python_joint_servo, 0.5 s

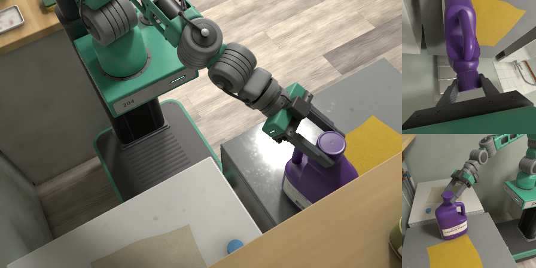R joints -13 -8 43 80 -16 8 -8, 677 238 267, 72 45 -53, -53 85 0, 56. Torso joints 530. Camera 932 -140 1007, -49 19 -85, 49 87 -8
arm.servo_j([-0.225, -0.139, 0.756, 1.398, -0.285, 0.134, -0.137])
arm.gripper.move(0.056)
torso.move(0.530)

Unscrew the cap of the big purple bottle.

arm.servo_j([-0.024, 0.093, 0.696, 1.203, -0.762, 0.292, -0.346])
arm.gripper.move(0.044)
